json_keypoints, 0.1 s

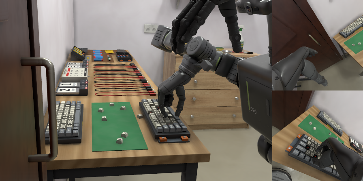R 410 -46 53, -10 1 -100, 99 -5 -10, 11, tips 16 28 124, 15 65 125, 6 44 73, -10 40 66, -22 40 59. L 462 299 320, 0 0 -100, -100 0 0, 96, tips 15 12 123, 21 -106 124, 4 -106 125, -13 -107 122, -28 -104 102. Base. Camera 678 793 387, -17 -94 -29, -99 16 4
{"right": {"points": [422.0, -46.9, 172.5, 394.6, -44.8, 54.6, 425.9, -46.5, 51.6], "thumb": [15.6, 28.2, 124.5], "index": [15.2, 65.3, 125.2], "middle": [6.4, 44.0, 73.1], "ring": [-9.6, 40.2, 65.7], "little": [-21.9, 39.7, 58.9]}, "left": {"points": [462.2, 299.3, 439.7, 403.9, 299.1, 319.9, 519.9, 299.1, 319.6], "thumb": [15.1, 12.0, 123.1], "index": [21.1, -105.7, 124.2], "middle": [4.0, -106.2, 125.3], "ring": [-12.5, -106.9, 121.5], "little": [-28.1, -104.4, 102.2]}, "base": [0.0, 0.0, 0.000]}

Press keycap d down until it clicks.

{"right": {"points": [421.2, -47.1, 157.0, 393.4, -45.2, 39.2, 425.0, -46.9, 36.0], "thumb": [15.3, 27.7, 124.0], "index": [14.9, 65.3, 125.4], "middle": [6.3, 44.1, 73.7], "ring": [-9.7, 40.3, 65.7], "little": [-20.8, 39.0, 59.6]}, "left": {"points": [461.9, 299.2, 439.8, 403.6, 299.1, 320.0, 519.6, 299.2, 319.7]}, "base": [-0.1, 0.1, 0.000]}
